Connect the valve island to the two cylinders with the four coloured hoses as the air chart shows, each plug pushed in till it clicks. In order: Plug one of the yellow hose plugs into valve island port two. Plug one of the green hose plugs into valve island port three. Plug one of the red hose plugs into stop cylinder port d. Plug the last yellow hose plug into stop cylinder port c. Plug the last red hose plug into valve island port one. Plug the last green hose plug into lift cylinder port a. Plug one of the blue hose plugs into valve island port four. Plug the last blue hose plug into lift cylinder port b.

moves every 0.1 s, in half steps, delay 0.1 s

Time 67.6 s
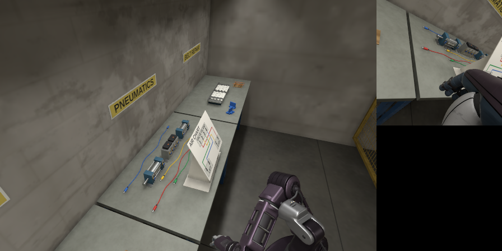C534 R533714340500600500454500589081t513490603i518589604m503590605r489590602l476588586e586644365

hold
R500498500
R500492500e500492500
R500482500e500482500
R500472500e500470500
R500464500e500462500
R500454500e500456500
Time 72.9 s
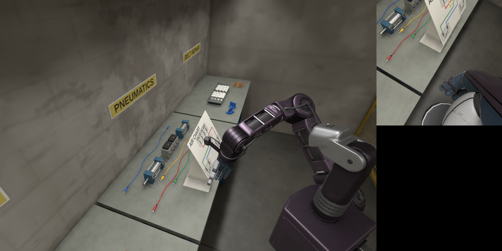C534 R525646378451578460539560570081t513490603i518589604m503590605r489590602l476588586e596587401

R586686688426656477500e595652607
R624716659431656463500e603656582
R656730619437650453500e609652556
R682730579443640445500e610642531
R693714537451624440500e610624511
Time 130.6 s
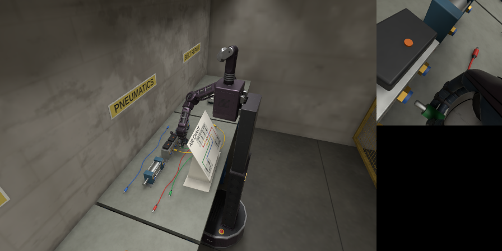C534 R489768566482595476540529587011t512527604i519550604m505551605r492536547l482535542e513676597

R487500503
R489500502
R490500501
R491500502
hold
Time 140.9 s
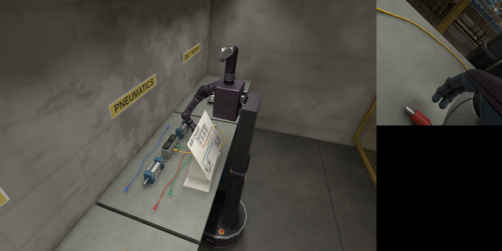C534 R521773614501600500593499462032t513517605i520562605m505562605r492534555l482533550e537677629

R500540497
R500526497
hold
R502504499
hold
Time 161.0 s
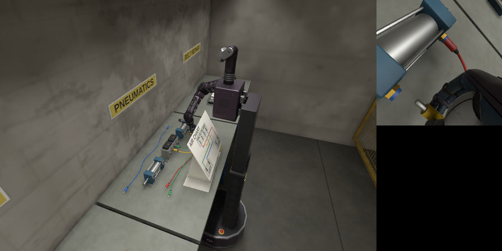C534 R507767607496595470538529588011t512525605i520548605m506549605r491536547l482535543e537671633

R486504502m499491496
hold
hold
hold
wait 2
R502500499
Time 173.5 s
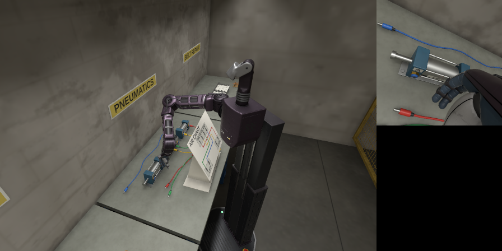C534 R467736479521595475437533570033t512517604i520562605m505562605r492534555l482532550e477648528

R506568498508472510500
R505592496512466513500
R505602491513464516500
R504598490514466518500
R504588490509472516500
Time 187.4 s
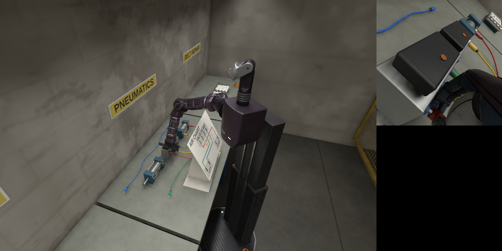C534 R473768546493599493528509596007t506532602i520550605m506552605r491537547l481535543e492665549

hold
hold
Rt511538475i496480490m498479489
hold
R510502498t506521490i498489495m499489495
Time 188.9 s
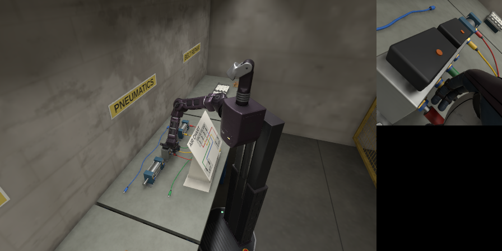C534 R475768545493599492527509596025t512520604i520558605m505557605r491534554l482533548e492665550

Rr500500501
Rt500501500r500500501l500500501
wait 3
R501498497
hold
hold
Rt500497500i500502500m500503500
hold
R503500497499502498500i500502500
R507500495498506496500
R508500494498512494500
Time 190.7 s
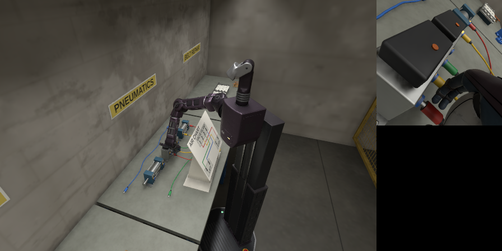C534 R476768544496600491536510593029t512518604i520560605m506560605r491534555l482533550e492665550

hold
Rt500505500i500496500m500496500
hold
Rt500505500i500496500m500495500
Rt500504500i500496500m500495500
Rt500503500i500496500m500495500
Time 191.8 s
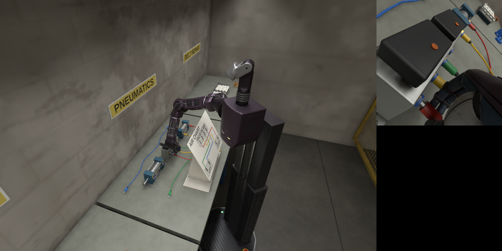C534 R477768544497600491536510593014t513524605i520551606m506550606r491534555l482533550e492665550

Rt506540477i497482491m498483489l501500498
Rt506542473i497479490m498481488r500500497l501500498
Ri496479490m498480488l501500498
Rr500500498
Ri496478489m498479487r500500498l500500498
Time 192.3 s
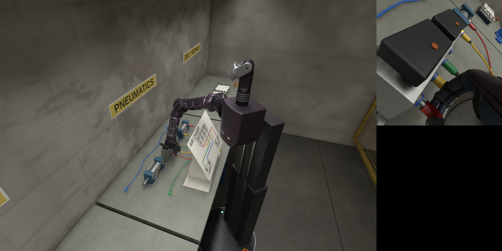C534 R477768544497600491536510593009t513528604i521550605m506549605r492534552l482533547e492665550

Rr500500498l500500498
hold
Rr500500498l500501498
R496498500
R489498500
R485498500r500501498l500501499
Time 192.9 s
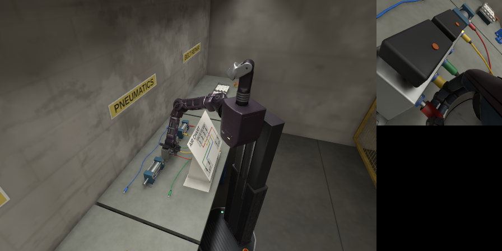C534 R476768544497600491536510593009t512528604i520550605m505549605r492534549l482534544e492665550

R481500501
R477500501
R472498501
R470498500
R465498499
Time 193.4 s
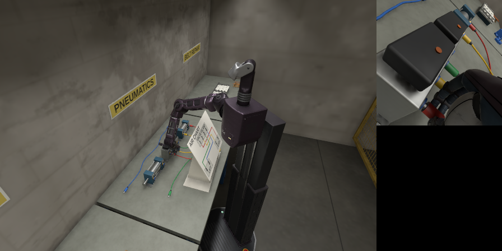C534 R475768545498600491536509593009t510529603i519551605m504550605r492535548l482535543e492666549

R462498498
R464498496
R459498495
R457498496
hold
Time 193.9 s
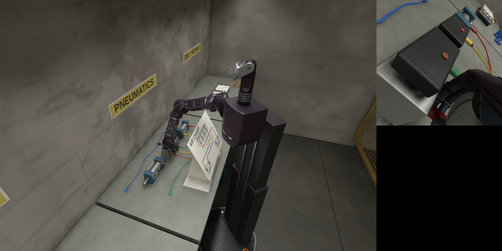C534 R473768545498600491537509592009t505530602i519551605m504551605r492535548l482535543e491666548

hold
hold
R474496494
R482496494
R491498493
R500498494
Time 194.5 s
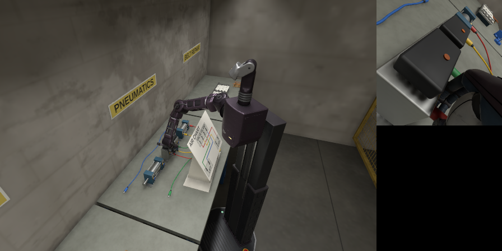C534 R473768546498600491537509592009t504530602i519551605m504552605r492535548l482535543e491667547

R506498493
R510498494
R510498494
hold
hold
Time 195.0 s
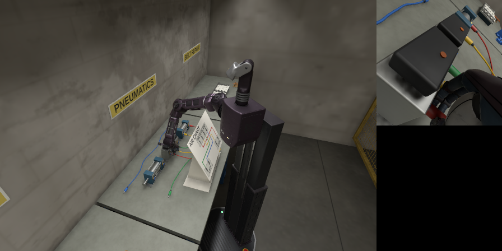C534 R474768545496600491536510593009t507530603i520551605m505551605r492535548l482535543e492665550

Rt508532484i496483493m499482491r500501500
Rt502512496i499494498m500494497
Rt500499500i501501500m500501500r500499500
Rt500497500i501503500m499503500r500499500
Rt500495500i500504500m499504500
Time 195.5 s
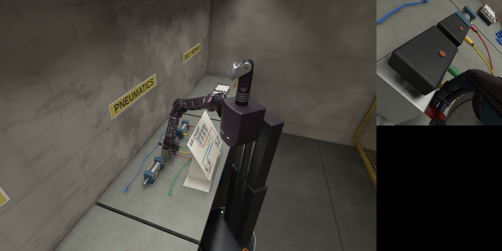C534 R474768545496600491536510593013t508528603i521553606m506553606r492535548l482535543e492665550

Rt502493500i500506499m499506499r500499502l500500501
Rt503494501i500504500m500504500r500499505l500498505
Rt504497501i500501500m500501500
Rl500499502
Rr500500502l501500501
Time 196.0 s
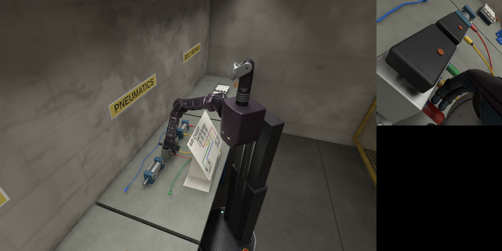C534 R475768545497600491536510593025t511521604i520558605m505558606r492533552l482533548e492665550

Rr500500502l501500501
hold
Rr500500502l500500501
Rl500500501
R504488498t500496500i500504500m500505500l500500501
R507468497l500500501
R509442490498494501500
R505420476496480500500
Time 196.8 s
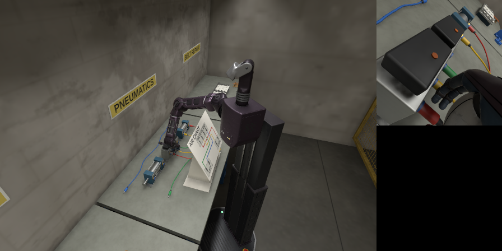C534 R475765545496600491536510593031t512518604i520561605m505562606r492533555l482533550e493664551

R500418463491468499500
R490436454489462500500
R481456449489460500500e495472504
R475470445489458500500
R476478441489456500500
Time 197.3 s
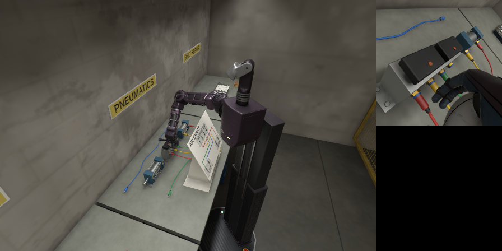C534 R473750536500599483511517598032t512517604i520561605m505562606r492533555l482533550e494654558

R478484436491456499500
R481488432492458501500
R486492428494458502500
R487494421494456502500
R489498416494456502500
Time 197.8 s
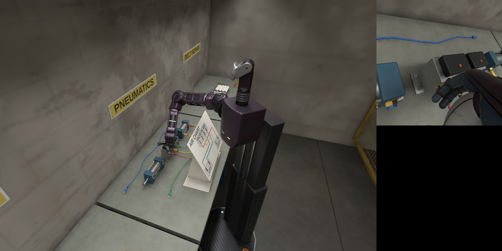C534 R469747521506597478476523595032t512517604i520561605m505562606r492533555l482533550e490653553

R493498414496458502500
R496500411496458502500
R499498408498456501500
R503498406498456501500e470502437
R505500407501458502500e473504433
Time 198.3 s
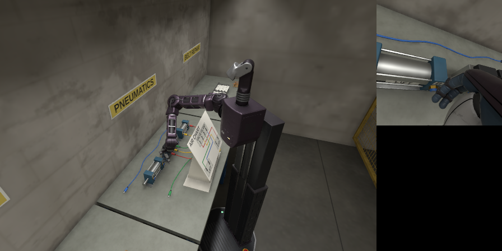C534 R467747500513597479445525580032t512517604i520561605m505562606r492533555l482533550e484655542

R508504408501458502500
R512510409501456502500
R516516411502456504500
R517524420503458507500
R518532423504458509500
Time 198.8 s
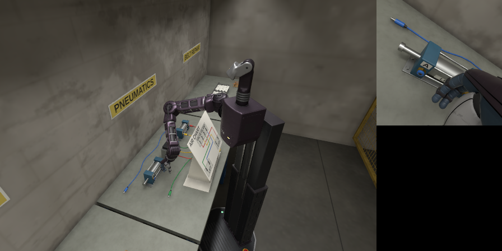C534 R469749479518597486420523556032t512517604i520561605m505562606r492533555l482533550e479658526

R518542428506458508500
R519556431506458508500
R516566444506464508500
R513568462503472507500
R509554479502484504500
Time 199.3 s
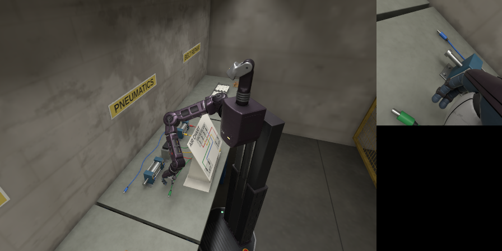C534 R472761464514599496405515529032t512517604i520561605m505562606r492533555l482533550e479667509

hold
hold
hold
R501528497500498500500t501501500m500499500
R500554496t501507499i499496499m500496499r500501499
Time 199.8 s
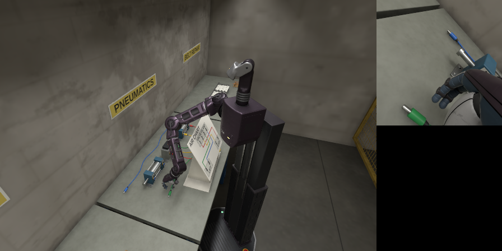C534 R473767463514599497404514524032t512517604i520561605m505562606r492533555l482533550e482672505

R501566497t501500500i500499500m500499500r500501500
R501554497t501509498i499495499m500495498r500500499l500500499
R502540499t500498501i500501501m501500500r500500501l500500501
R502526499t500506499i500497500m500496499r500500499l500500499
Rt499496501i500502500m500502501r500500501l500500501
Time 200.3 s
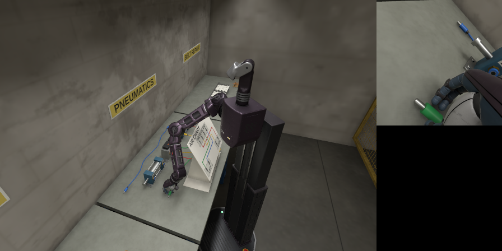C534 R473780463514599497404514523024t513522604i520559605m505559604r492534555l482533550e486680501

R504506498
Ri501503501m500502501
Ri501503501
Rm500502501
Rt500505501i500498501m500496501
Ri500497501
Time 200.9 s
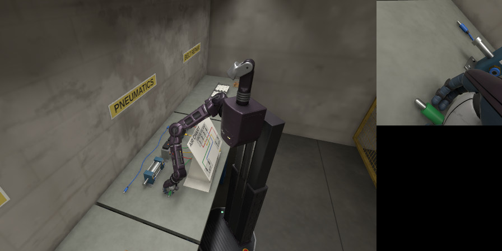C534 R472780463513599497404514523026t512520604i520558605m505558605r492534556l482533550e487681501

Rt500505500m500496500
Rt500506500i501496500m500495500
Rt500506500i501495500m500495500
Rt500506500i500495500m500495500
Rt500503499i500501500m500499500
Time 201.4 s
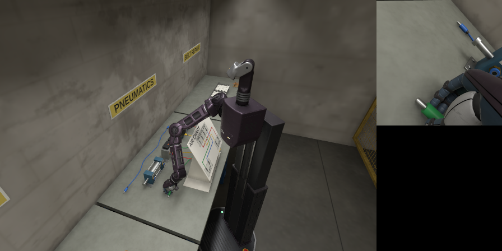C534 R472780463513599497404513523013t512526605i520552605m505552606r492534556l482533550e487681501

Rt501509497i499499499m500497498r500500499l501500499
Rt501514495i499496498m500495497r500500497l501500498
Rt502517494i499493498m500493497
R504500500l501500498
R504492500r500500498l500500498
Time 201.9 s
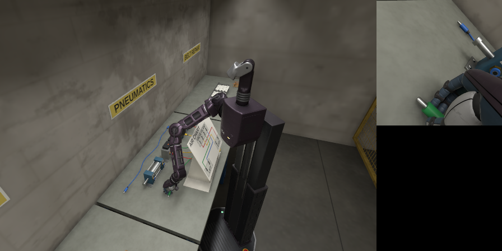C534 R472780462513599497404514523011t513528605i520553605m505552605r492534553l483533549e487681501

R504478500500500500500t501515495m499492497r500500498
R502458499r500500498l500500498e478468509
R502456499
R502472499r500500498l500501498
hold
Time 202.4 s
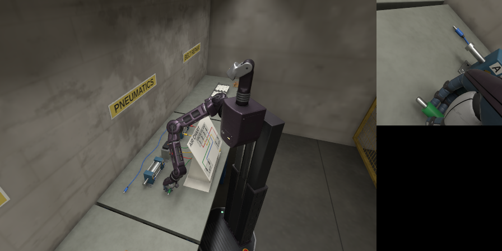C534 R473774463513599497404514523011t513528605i520553605m505552605r492534551l482533546e484677502

hold
Rr500501498l500501498
R502496499
R501476502499506498500
R498456505499512498500
R493446509498524494500r499501499
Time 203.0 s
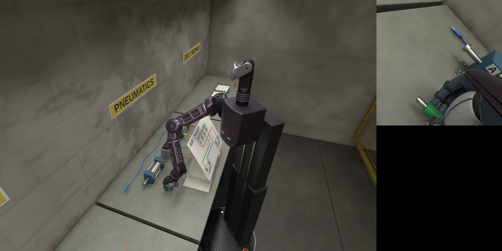C534 R472771463514599496404514525011t513528605i520553605m505552605r492535548l482535543e483675503

R489448515497534493500
R487458521496540491500
R486468523497540493500
R484476524497540493500
R485480526497542493500
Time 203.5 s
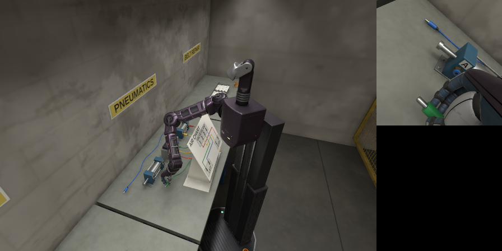C534 R469761467517598489416521550011t513528605i520553605m505552605r491535547l482535543e480668510

R487484527500542494500
R488486529500542496500
R489486526501542497500
R489490526501542497500
R490494523500540496500
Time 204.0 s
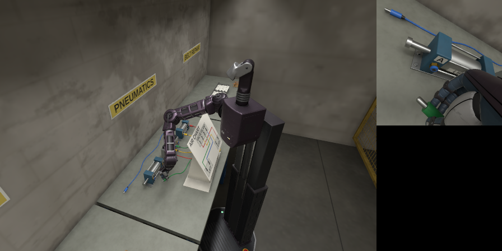C534 R466757473516597482438524575011t513528605i520553605m505552605r491535547l482535543e479666515

R491500521500540494500e497492503
R489504515498540494500e496490495
R489506511498542494500e497494493
R490508506497542493500t500514495r500501500
R493510503497540493500
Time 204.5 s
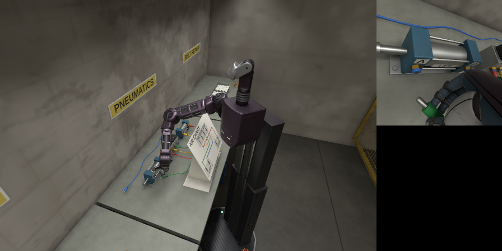C534 R463758477514596476467528590011t512528605i520552605m505552605r491535547l482535543e479665515

R494510500497540497500
R496508502497540499500
R496506502501542502500
R498506501502542504500e500504489
R498510501502540506500e499502483
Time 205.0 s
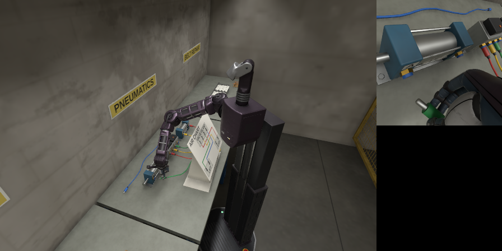C534 R461760478506595470499530596011t511528604i520552605m505552606r491536547l482535543e480668515

R496514502501540508500e500504485
R491532504501540508500t503515495m500491496
R487546505501538508500
R483538507502524504500
R483518507501510502500
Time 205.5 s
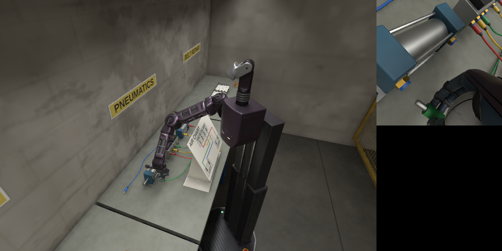C534 R458767479492596472527529592011t510528604i520551605m505553606r491536547l482535543e481672510

R488502503t504514495
hold
hold
R502498499
hold
